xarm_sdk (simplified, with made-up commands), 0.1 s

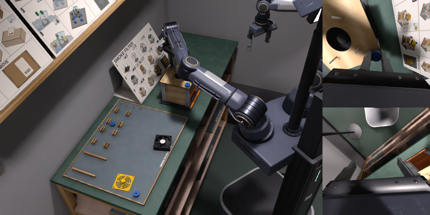R 362 -106 328, 0 0 -100, 0 100 0, 110. L 660 227 172, 0 0 -100, 99 14 0, 25. Base. Camera -674 1019 1345, 64 -33 -70, -52 -85 -7
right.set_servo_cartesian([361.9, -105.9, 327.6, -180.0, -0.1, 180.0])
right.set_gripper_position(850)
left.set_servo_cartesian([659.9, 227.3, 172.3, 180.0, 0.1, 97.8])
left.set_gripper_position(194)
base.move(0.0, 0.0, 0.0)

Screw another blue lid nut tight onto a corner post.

right.set_servo_cartesian([361.7, -105.8, 327.6, -180.0, 0.0, 180.0])
left.set_servo_cartesian([659.8, 227.7, 172.4, 179.6, -0.1, 82.3])
left.set_gripper_position(0)
base.move(0.1, -0.1, 0.0)
